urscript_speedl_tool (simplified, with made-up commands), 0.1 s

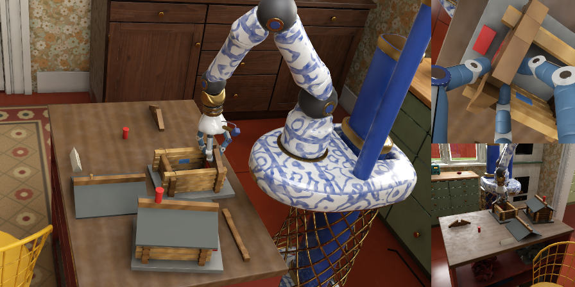R 152 963 1319, 15 99 -6, -93 12 -35, 30, tips 0 -24 146, 19 12 146, -19 12 146. Base. Camera 1077, 10 57 82, 99 -17 0

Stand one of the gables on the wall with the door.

speedl(in_tool([0.003, -0.003, -0.028, 0.00, 0.00, 0.00]), a=5)
rq_move(193)
set_thumb([0.000, 0.000, 0.000])
set_index([0.000, 0.000, 0.000])
set_middle([0.006, -0.009, -0.003])
set_base([0.000, 0.000, 0.00])
